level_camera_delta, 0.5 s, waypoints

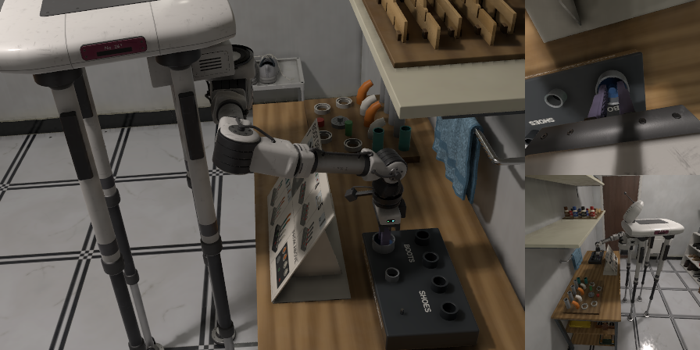R 236 1011 1113, 0 100 0, -2 0 100, 18. Base. Camera 1091, -4 58 81, 100 7 0

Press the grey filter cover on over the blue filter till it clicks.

R501466529
